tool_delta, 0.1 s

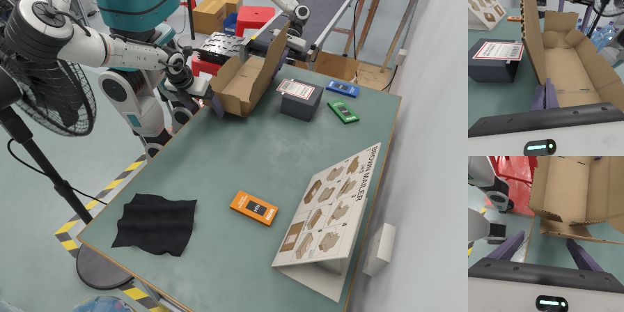R -99 631 761, 27 90 33, 90 -11 -43, 112. L 149 628 962, -44 57 -69, -89 -18 41, 2. Base. Camera 1390, 0 75 66, 100 0 0

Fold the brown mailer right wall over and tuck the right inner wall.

R530500503487493493505 L496502505506500506498 B500500500
